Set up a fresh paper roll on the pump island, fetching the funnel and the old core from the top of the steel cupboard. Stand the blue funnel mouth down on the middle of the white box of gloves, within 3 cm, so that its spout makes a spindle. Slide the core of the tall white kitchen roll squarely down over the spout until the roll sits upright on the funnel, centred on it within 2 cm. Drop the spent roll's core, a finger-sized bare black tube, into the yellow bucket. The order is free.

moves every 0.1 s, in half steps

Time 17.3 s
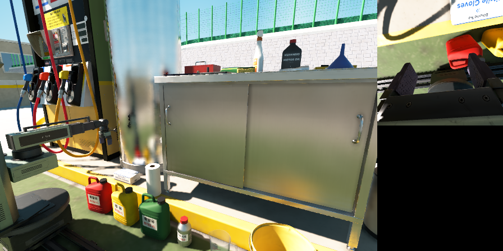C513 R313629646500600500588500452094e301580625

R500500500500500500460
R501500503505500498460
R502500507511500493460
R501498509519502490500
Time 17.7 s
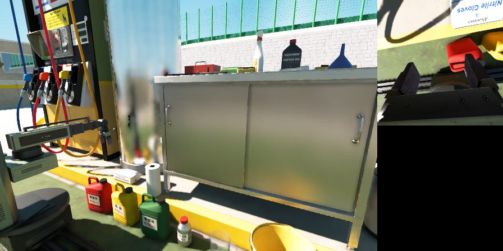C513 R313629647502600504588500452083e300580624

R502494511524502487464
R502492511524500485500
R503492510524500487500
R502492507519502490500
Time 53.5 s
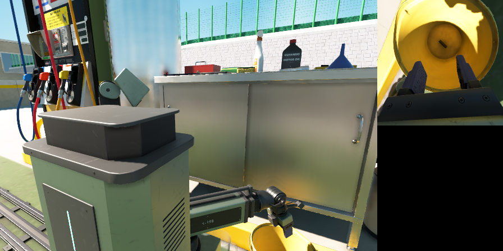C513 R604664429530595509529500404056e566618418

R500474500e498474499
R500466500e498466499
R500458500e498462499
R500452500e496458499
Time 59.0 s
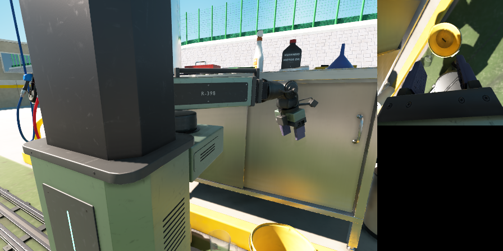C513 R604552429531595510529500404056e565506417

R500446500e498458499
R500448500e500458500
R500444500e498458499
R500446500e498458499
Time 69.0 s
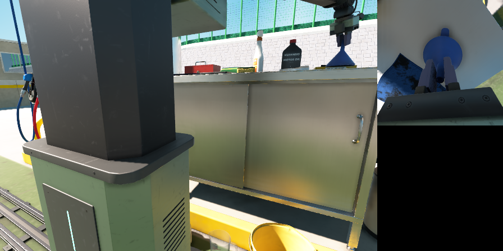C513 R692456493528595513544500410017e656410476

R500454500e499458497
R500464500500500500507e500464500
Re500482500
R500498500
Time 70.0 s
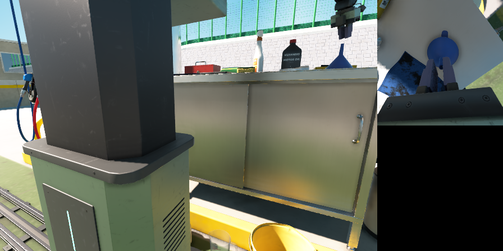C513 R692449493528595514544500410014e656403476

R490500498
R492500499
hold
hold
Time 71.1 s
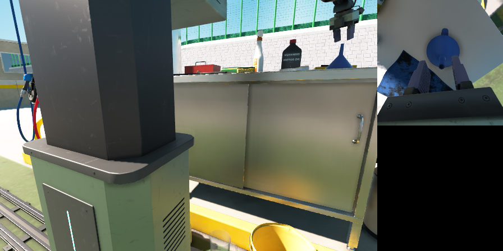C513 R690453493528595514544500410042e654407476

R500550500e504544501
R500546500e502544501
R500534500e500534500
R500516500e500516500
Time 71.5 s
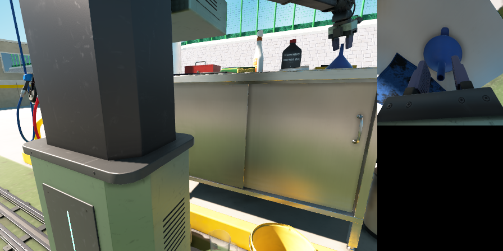C513 R690462493528595514544500410042e654416476

hold
hold
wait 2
R500500500500500500471
hold
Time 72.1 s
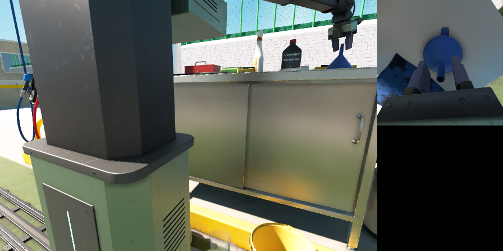C513 R690463493528595514544500410042e654416476

hold
hold
hold
hold
hold
R500500500500500500496
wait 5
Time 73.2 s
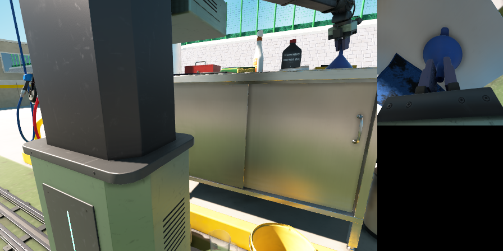C513 R690463493528595514544500410016e655416476

R500494500
R500482500e500482500
R500466500e500468500
R500454500e499458497
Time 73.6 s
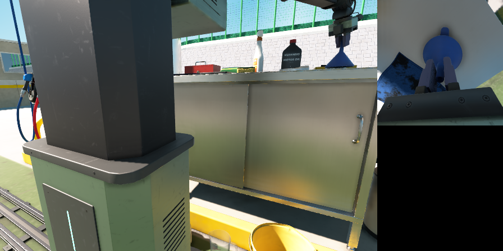C513 R691457493528595514544500410016e655412476

R500450500e499456497
R498454499e498458499
R500464500e502464501
R500482500e502482501
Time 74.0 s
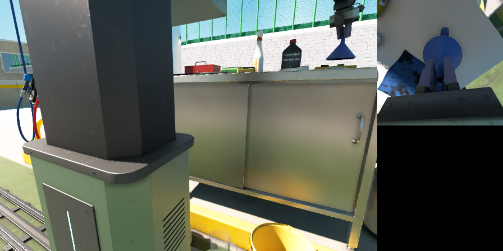C513 R690449493528595514544500410016e654403476

hold
hold
hold
hold
R469500485500496500500
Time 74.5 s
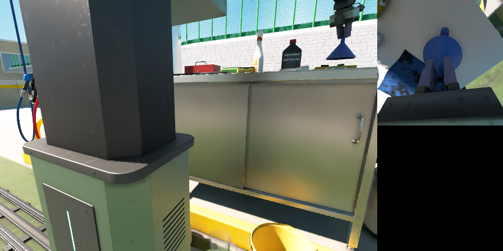C513 R690449493528595514544500410016e654402476

R437500469500490500500
R408498454500486500500
R391500448499484502500
R384500443499484502500
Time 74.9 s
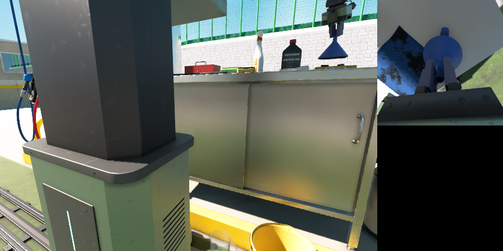C513 R675449486527595516551500414016e636402466

R382500443500484500500
R382500443500484500500
R384502445499484502500
R382500451499482502500
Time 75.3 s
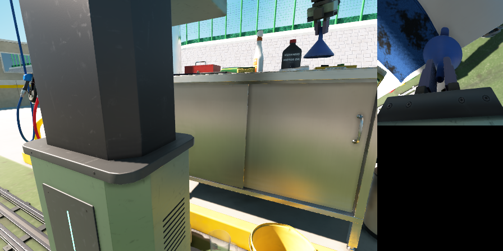C513 R649449473525595519562500421016e611403451

R378500456500482500500
R374500467500484500500
R373500482499484502500
R372500501499484502500
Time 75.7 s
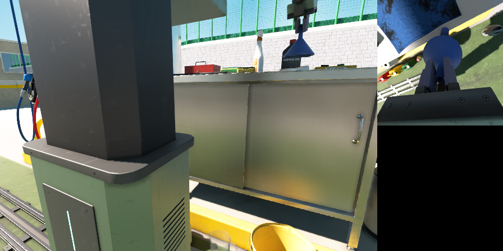C513 R618449464522595523572500431016e585403442

R371500515499484502500
R374500531499482502500
R379500548499478502500
R384500562500476500500
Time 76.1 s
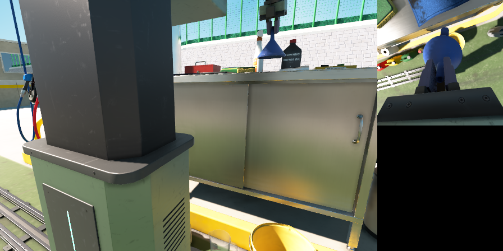C513 R590449470519595525581499442016e560403444

R389500573502478501500
R395500579501482503500
R399500585501484503500
R400500587501484503500
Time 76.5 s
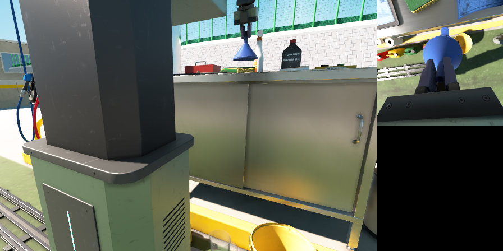C513 R569449485515595527588499453016e542403455

R400500587502482501500
R400500589500482500500
R400500589499484502500
R398500589501484503500
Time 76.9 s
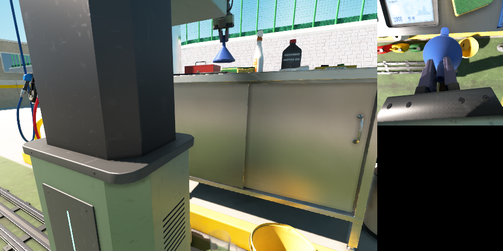C513 R547449504512595528593499464016e527403470

R399500587501484503500
R399500587502484501500
R398500589502484501500
R398500589501484503500
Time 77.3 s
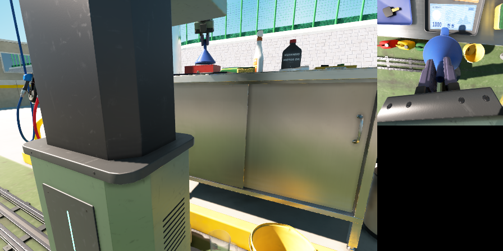C513 R521449525508595530597499477016e511403486

R399500587501482503500
R399500587502482501500
R397500586500484500500
R396500588499484502500
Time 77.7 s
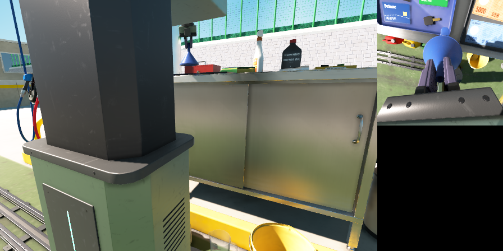C513 R499449543504595530599499490016e495403503

R396500588501484503500
R397500586502484501500
R397500586502484501500
R394500587499484502500
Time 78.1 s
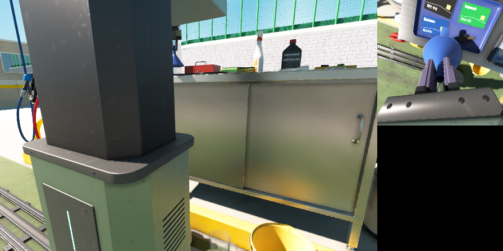C513 R477449561500595531600499502016e478403522

R394500587499482502500
R395498585502482501500
R395500585502484501500
R395500585500484500500
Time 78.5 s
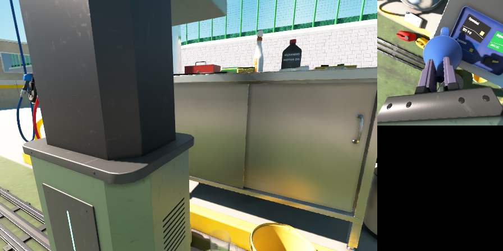C513 R454449580496595530599500514016e460402541

R397500584500484500500
R410500574502486501500
R423498561501488503500
R440500549501490503500
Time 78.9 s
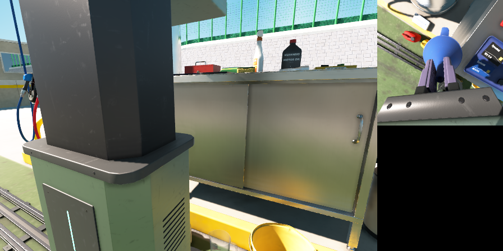C513 R434449596492595530597500525016e444402557

R458500534500494500500
R479498518
hold
R500500500
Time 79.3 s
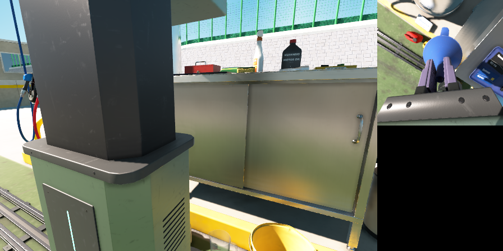C513 R429449600492595529596500528016e439402562

hold
hold
B500506500
B500516500
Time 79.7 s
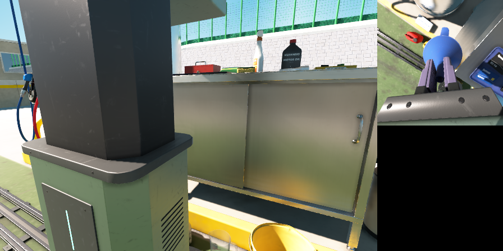C513 R428448601491595530596500528016e439402562

B500527500
B501537500
B501546500
B499553500
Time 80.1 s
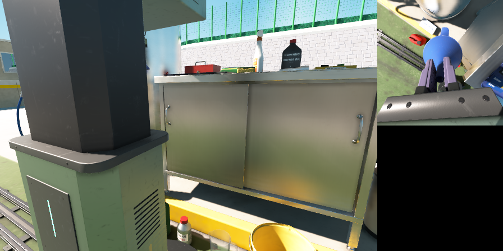C513 R412449610491595529596500528016e425402570

B499558500
B501562500
B501564499
B500565499
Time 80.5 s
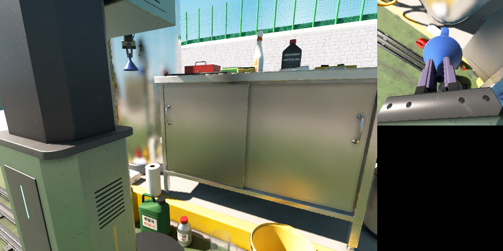C513 R387449623492595529596500527016e401402583

B500563500
B500559500
B500553500
B500547500
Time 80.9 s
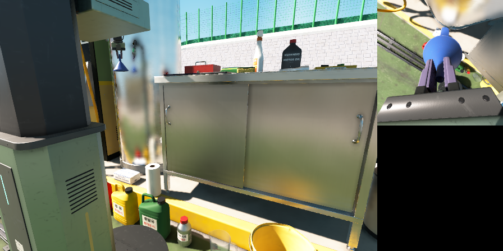C513 R367449634492595529596500527016e378402596

B500538500
B500528500
B500518500
B500508500
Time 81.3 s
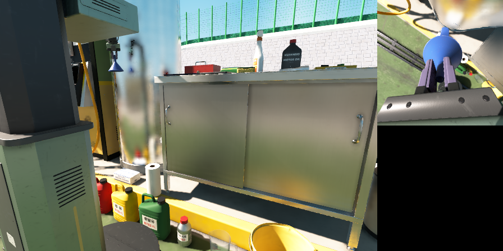C513 R355449641492595529596500527016e366402602

hold
hold
hold
hold
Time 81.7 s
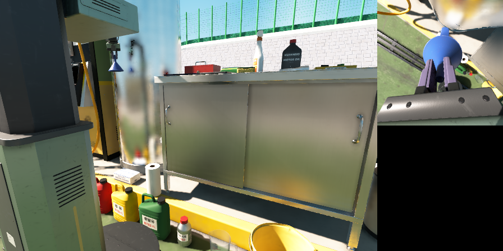C513 R355449641492595530596500527016e366402602

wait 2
R500500500
R500502500
R500508500e500508500
R500516500e500516500
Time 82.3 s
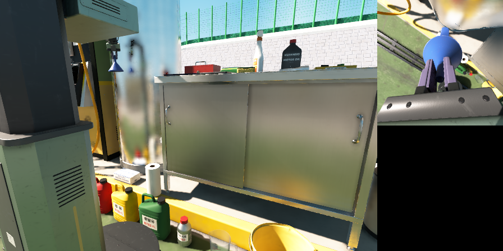C513 R355449641492595529596500527016e366403603

R500524500e500524500
R500530500e500530500
R500534500e500534500
R500540500e499538502
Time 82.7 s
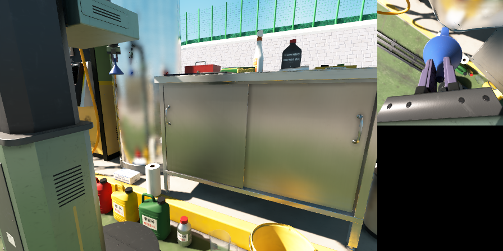C513 R355456641492595530596500527016e366409603

R500546500e499542502
R500552500e499544504
R500556500e499542504
R500554500e499542504
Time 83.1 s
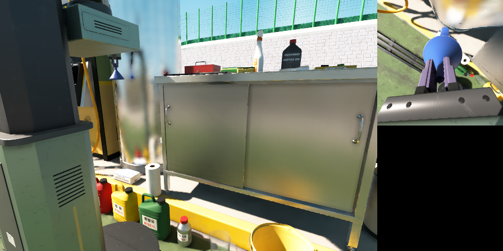C513 R355466641492596529596500527016e365419603

R500554500e499542502
R500554500e499542502
R500554500e500542500
R500556500e499542502
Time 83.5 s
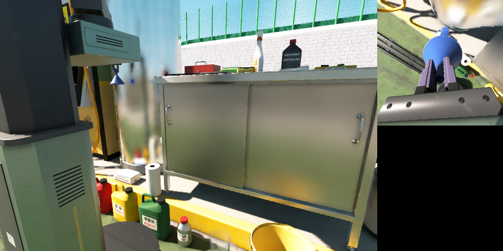C513 R355476641492596528596500527016e365429603

R500556500e499542502
R500556500e500542500
R500556500e500542500
R500556500e500542500
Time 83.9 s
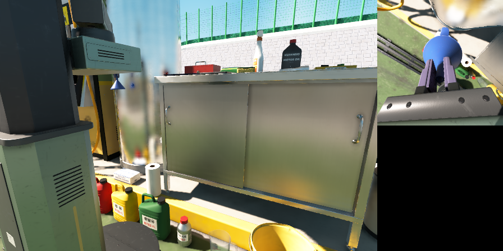C513 R355486641492596528596500527016e365439603

R500552500e500542500
R500554500e500542500
R500554500e500542500
R500556500e500542500
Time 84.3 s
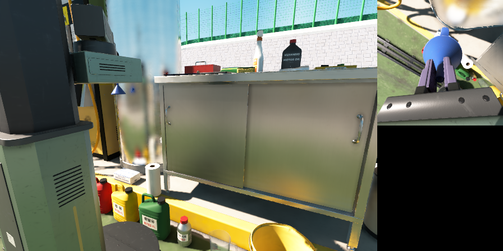C513 R355496641492596528596500527016e365449603

R500556500e500542500
R500556500e500542500
R500554500e500542500
R500554500e501542498
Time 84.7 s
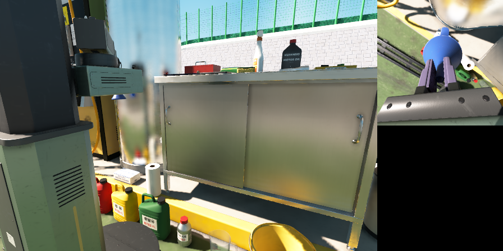C513 R355506641492596528596500527016e365459603

R500554500e500542500
R500556500e500542500
R501554498e500542500
R500554500e500542500
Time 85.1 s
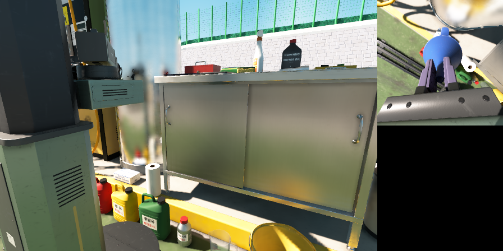C513 R355515641492596528596500527016e365469603

R500554500e499542502
R500556500e499542502
R500554500e500542500
R500556500e500542500
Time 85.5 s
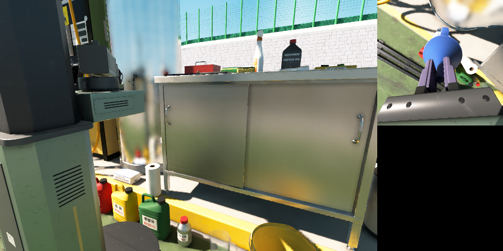C513 R355526641492596528596500527016e365479603

R500556500e500542500
R500554500e500542500
R500554500e500542500
R500552500e500542500
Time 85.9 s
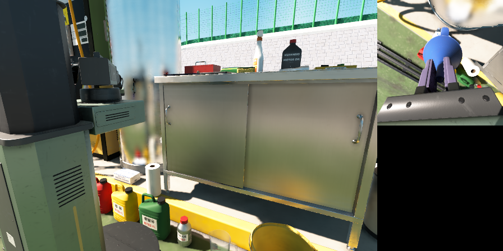C513 R355536641492596528596500527016e366489603

R500548500e501542498
R500540500e499542496
R500532500e501532496
R500520500e501522498
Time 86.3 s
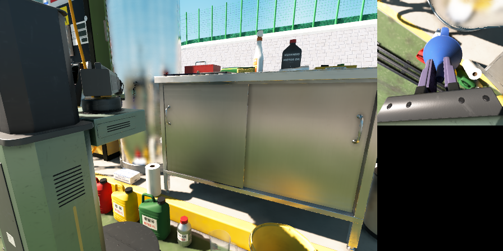C513 R355544641492595529596500527016e366498603

R500512500e500512500
hold
hold
hold
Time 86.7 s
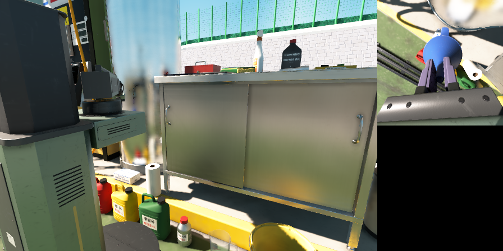C513 R355546641492595529596500527016e366500603

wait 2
R500504500
R500512500e500512500
R500518500e500518500
R500524500e500524500
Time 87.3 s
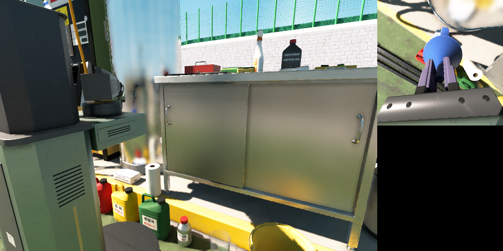C513 R355548641492595529596500527016e366502603

R500530500e500532500
R500538500e500536500
R500544500e500540500
R500548500e499542502
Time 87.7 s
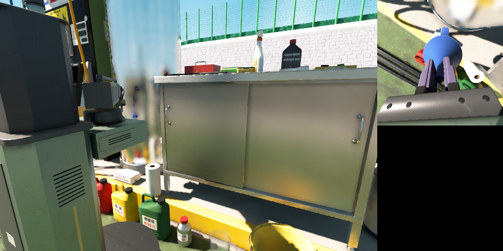C513 R355556641492595529596500527016e366510603

R500554500e499542504
R500554500e499542504
R500556500e499542502
R498554499e500542500
